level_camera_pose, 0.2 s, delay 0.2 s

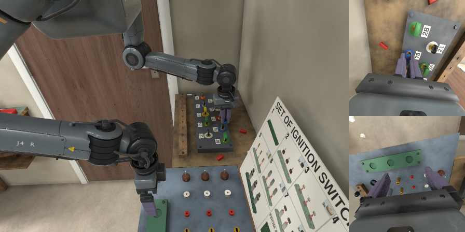R -114 544 369, 0 100 0, 2 0 100, 94. L 159 593 749, 1 100 0, -100 1 1, 11. Base. Camera 652, -6 59 80, 99 10 0
R471636342500600500502500600094 L540648437501600500400501501011 B500500500

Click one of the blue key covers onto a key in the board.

R472636342500600500502500600094 L538650439501600501400501502000
